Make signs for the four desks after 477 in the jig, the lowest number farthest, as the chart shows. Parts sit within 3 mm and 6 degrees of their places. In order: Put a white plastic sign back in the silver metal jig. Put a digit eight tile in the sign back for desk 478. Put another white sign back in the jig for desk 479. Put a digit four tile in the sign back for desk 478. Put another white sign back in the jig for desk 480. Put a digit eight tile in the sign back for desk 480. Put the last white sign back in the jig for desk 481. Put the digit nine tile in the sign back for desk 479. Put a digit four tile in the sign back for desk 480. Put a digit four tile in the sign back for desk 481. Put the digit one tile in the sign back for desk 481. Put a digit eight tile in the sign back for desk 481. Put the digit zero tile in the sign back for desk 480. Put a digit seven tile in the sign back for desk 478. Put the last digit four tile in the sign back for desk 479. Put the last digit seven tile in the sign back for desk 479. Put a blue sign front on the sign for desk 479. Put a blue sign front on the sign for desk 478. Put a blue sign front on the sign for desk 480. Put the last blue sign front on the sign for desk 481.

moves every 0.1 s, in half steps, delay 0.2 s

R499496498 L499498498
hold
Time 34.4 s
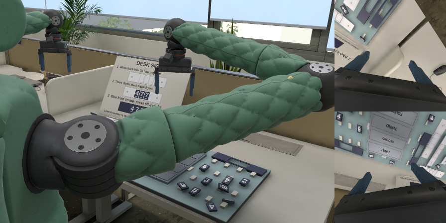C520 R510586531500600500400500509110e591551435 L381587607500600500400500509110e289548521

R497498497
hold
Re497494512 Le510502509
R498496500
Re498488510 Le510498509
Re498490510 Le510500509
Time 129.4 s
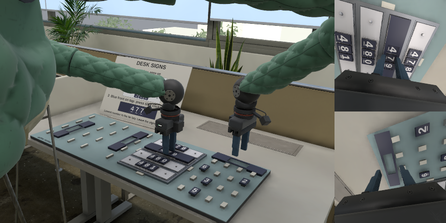C520 R567627500500600500436500423051e601499403 L507634511500600500559500581028e385546517

R500526500 L498516500
R500552498 L498496500
R499550498 L498482500
R497528497 L498472500
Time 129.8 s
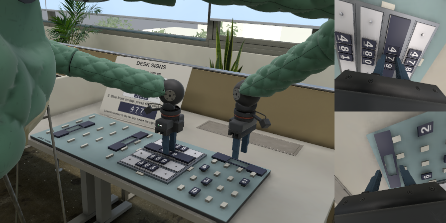C520 R568635501500600500436499423051e600501406 L507634512500600499559501581028e385546518

R495508495 L495468495
R493500494 L493472494
L495482497
R499498498500500498485 L498492500
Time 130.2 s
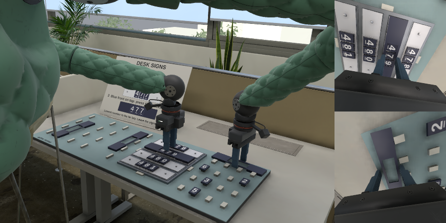C520 R567638500500600500436500423051e600502407 L507629511500600500559500581028e383544519

hold
hold
hold
R498496500 L496496501502498500523
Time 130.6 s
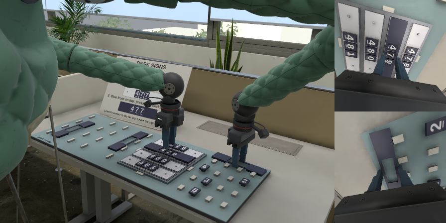C520 R567638500500600500436500423042e600502407 L507629512500600499559500581028e384543519

R498486500500500500493 L482488508502492500500
R494470499500500500504 L460480519500484500500e472494511
R480456505500498500500 L427482537500468500500e440498518
R459448516 L398492552500456500500e411506518
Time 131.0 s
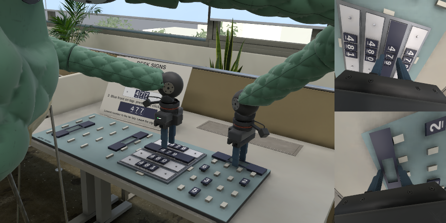C520 R567635501500600500436500423041e600502406 L502626515500600500551500586051e380542521

R424452532500496500500e494502546 L384500559498450500500e397510515
R396464543500496500500e488512571 L383500561498448500500
R381478554500496500500e483518591 L383498561500446500500
R382492550500496500500e477524597 L386498559500448500500
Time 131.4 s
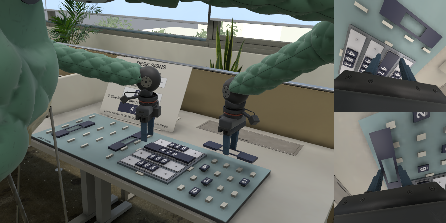C520 R553627507500600500438501422041e599501412 L481626526500600500522500598051e357543525

R381496552500494500500e471526606 L383500561500448500500
R387500547 L386498559500450500500
R398508542500496500500 L384498559500448500500
R419516535502496500500 L384496559500448500500
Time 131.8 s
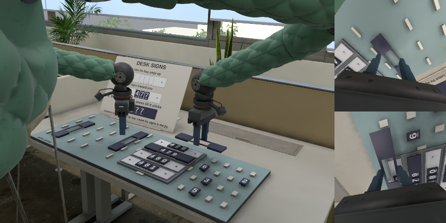C520 R526627519500600500441500420041e594506431 L454626541501600500479500598051e334544525

R445518523 L386498559500450502500e417500485
R466516512 L388498560500450502500e422496484
R486510505 L388496560500448500500e424496481
R496506501 L388498558500450500500e427498477
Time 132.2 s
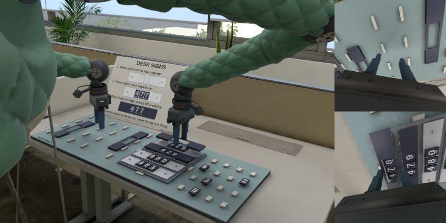C520 R516630524500600501442501419041e589511442 L433626552500600500449501586051e313543521

L403498549500458500500e443500479
L420498539500466500500e459502483
L445500529502476500500e478502490
L467502516502486500500
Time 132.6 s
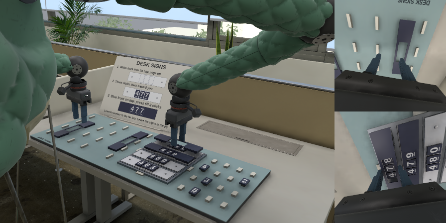C520 R515631524500600501442501419041e589511443 L413626563501600499424501565051e298542516

L484504506500492500500
L494504500
hold
hold
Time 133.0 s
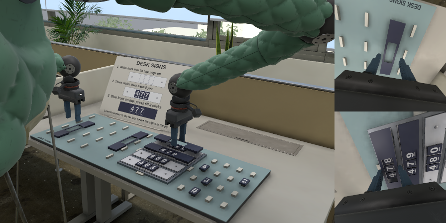C520 R516631524500600501442501419041e589511443 L408628565501600500420501559051e295543515

hold
R499506498
R499514496500498500500
R499514496
R498508500500500500500
